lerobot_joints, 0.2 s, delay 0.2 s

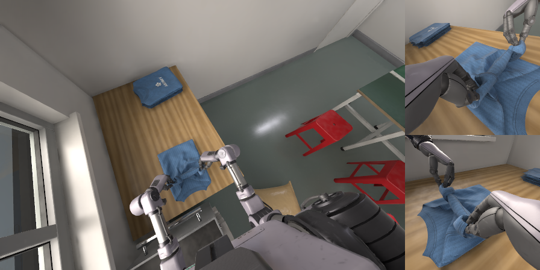R joints -13 -7 103 40 -80 -35, 309 -78 98, -33 40 -86, 76 65 0, 0, tips 15 39 125, 21 54 126, 5 53 127, -11 47 121, -28 49 109. L joints -19 -7 111 26 -71 -28, 310 131 96, -20 -27 -94, -89 46 6, 1, tips 14 -36 125, 21 -51 126, 5 -52 126, -11 -47 122, -28 -49 109. Torso joints 629. Base. Camera 210 -24 936, 33 -16 -93, -43 -90 0
{"right_j1.pos": -12.8, "right_j2.pos": -6.5, "right_j3.pos": 103.2, "right_j4.pos": 39.7, "right_j5.pos": -80.0, "right_j6.pos": -35.2, "right_grip.pos": 0, "right_thumb_x.pos": 14.9, "right_thumb_y.pos": 39.3, "right_thumb_z.pos": 125.4, "right_index_x.pos": 21.0, "right_index_y.pos": 54.0, "right_index_z.pos": 125.6, "right_middle_x.pos": 5.0, "right_middle_y.pos": 52.9, "right_middle_z.pos": 127.4, "right_ring_x.pos": -10.7, "right_ring_y.pos": 46.7, "right_ring_z.pos": 121.3, "right_little_x.pos": -28.4, "right_little_y.pos": 48.8, "right_little_z.pos": 108.8, "left_j1.pos": -19.2, "left_j2.pos": -7.1, "left_j3.pos": 110.6, "left_j4.pos": 25.7, "left_j5.pos": -70.6, "left_j6.pos": -28.1, "left_grip.pos": 1, "left_thumb_x.pos": 14.3, "left_thumb_y.pos": -35.6, "left_thumb_z.pos": 124.7, "left_index_x.pos": 20.7, "left_index_y.pos": -50.9, "left_index_z.pos": 125.8, "left_middle_x.pos": 5.0, "left_middle_y.pos": -51.9, "left_middle_z.pos": 125.8, "left_ring_x.pos": -10.7, "left_ring_y.pos": -47.1, "left_ring_z.pos": 122.0, "left_little_x.pos": -28.4, "left_little_y.pos": -48.6, "left_little_z.pos": 109.4, "t1.pos": 628.6, "forward.pos": 0.0, "left.pos": 0.0, "turn_left.pos": 0.0}

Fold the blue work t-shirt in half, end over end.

{"right_j1.pos": -13.9, "right_j2.pos": -6.3, "right_j3.pos": 102.2, "right_j4.pos": 40.3, "right_j5.pos": -78.8, "right_j6.pos": -37.0, "right_grip.pos": 0, "right_thumb_x.pos": 20.3, "right_thumb_y.pos": 80.0, "right_thumb_z.pos": 103.4, "right_index_x.pos": 19.2, "right_index_y.pos": 33.5, "right_index_z.pos": 116.1, "right_middle_x.pos": 5.0, "right_middle_y.pos": 36.8, "right_middle_z.pos": 118.9, "right_ring_x.pos": -10.2, "right_ring_y.pos": 46.6, "right_ring_z.pos": 121.3, "right_little_x.pos": -28.8, "right_little_y.pos": 49.1, "right_little_z.pos": 108.8, "left_j1.pos": -20.2, "left_j2.pos": -7.4, "left_j3.pos": 109.4, "left_j4.pos": 25.1, "left_j5.pos": -68.9, "left_j6.pos": -29.2, "left_grip.pos": 0, "left_thumb_x.pos": 19.9, "left_thumb_y.pos": -75.2, "left_thumb_z.pos": 103.8, "left_index_x.pos": 18.7, "left_index_y.pos": -27.0, "left_index_z.pos": 113.8, "left_middle_x.pos": 5.0, "left_middle_y.pos": -39.6, "left_middle_z.pos": 119.3, "left_ring_x.pos": -11.2, "left_ring_y.pos": -47.3, "left_ring_z.pos": 121.8, "left_little_x.pos": -28.4, "left_little_y.pos": -48.8, "left_little_z.pos": 109.4, "t1.pos": 628.7, "forward.pos": 0.0, "left.pos": 0.0, "turn_left.pos": 0.0}
